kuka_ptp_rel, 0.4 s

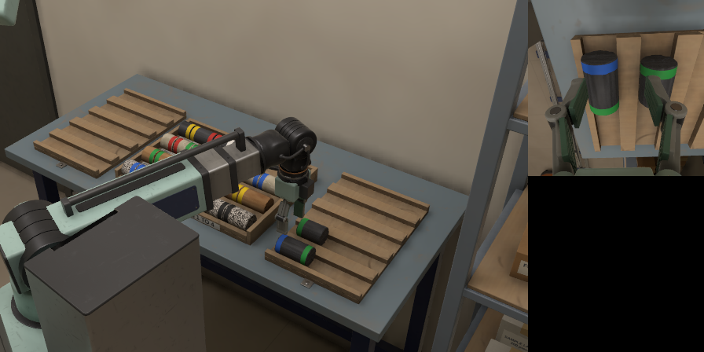R joints 107 94 43 43 0 -94 -113, -107 -521 72, 1 0 -100, 11 -99 0, 60. Torso joints 643. Base. Camera -827 426 1082, 52 -61 -60, -76 -65 1

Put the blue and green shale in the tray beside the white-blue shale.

PTP_REL {A1 1.79, A2 -0.47, A3 -1.8, A4 -1.8, A5 0.00, A6 0.47, A7 -1.79}
